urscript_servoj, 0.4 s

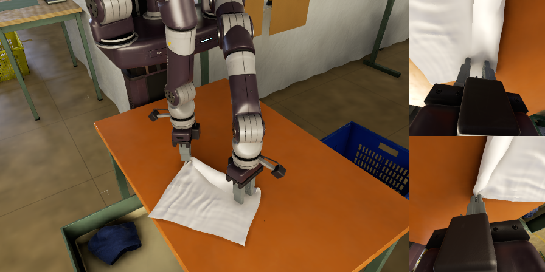R joints -11 53 23 112 0 -8 -39, 344 -135 838, 0 0 -100, 76 -65 0, 2. L joints -28 95 -1 35 0 52 -139, 545 -72 814, 0 -1 -100, -23 97 -1, 30. Torso joints 810. Base. Camera 992 -461 1481, -67 41 -62, 54 84 -3
servoj([-0.1880, 0.9199, 0.4051, 1.9474, -0.0026, -0.1340, -0.6774]) # right
rq_move(251) # right
servoj([-0.4906, 1.6512, -0.0253, 0.6095, 0.0064, 0.9021, -2.4244]) # left
rq_move(174) # left
set_torso([0.810])
set_base([0.000, 0.000, 0.0000])

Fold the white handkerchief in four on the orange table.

servoj([-0.1870, 0.9205, 0.4029, 1.9452, -0.0044, -0.1290, -0.6762]) # right
rq_move(247) # right
servoj([-0.4911, 1.6740, -0.0335, 0.5891, 0.0047, 0.9086, -2.4228]) # left
rq_move(188) # left
